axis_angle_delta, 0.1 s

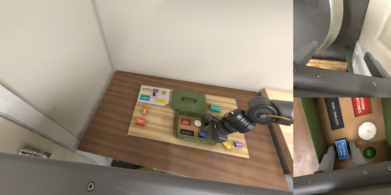R 385 -260 857, 3 32 -95, 100 -9 0, 36. L 72 274 425, 9 0 -100, 21 98 2, 110. Camera 122 8 1519, 57 7 -82, 12 -99 0

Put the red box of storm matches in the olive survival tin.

right position: 0.0 -0.1 0.7; rotation: -0.76 -0.64 0.06 0.1
left position: 0.0 0.0 0.0
